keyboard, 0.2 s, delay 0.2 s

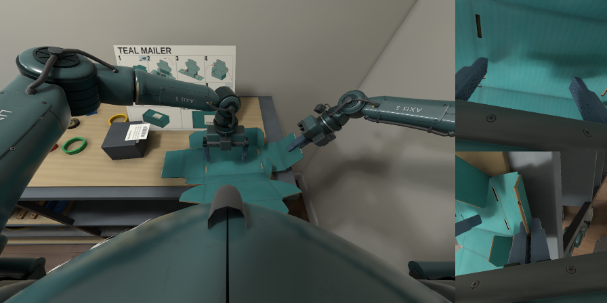R 219 451 367, -56 83 -4, 83 56 7, 3. L -6 469 341, -1 99 -12, 100 1 1, 110. Base. Head 0 52. Camera 509, 0 79 62, 100 0 0

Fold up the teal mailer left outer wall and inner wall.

R> d3 s4 z3 L> f9
